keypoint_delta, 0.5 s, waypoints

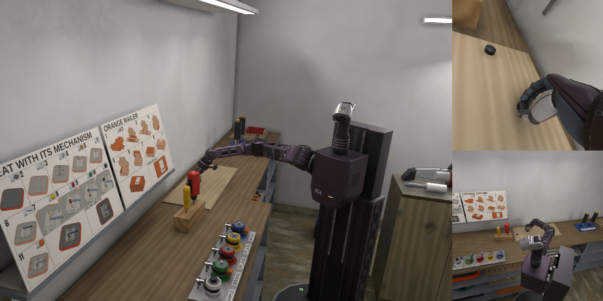R -137 792 1717, 0 100 0, -91 0 -42, 16, tips 12 24 104, 20 52 106, 6 53 105, -8 34 53, -17 33 48. Base. Camera 817, 1 32 95, 100 -4 0

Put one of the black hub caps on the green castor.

R543456455487501493514501506t501511497i499494498m499494498r500500497l500500497 B500500500
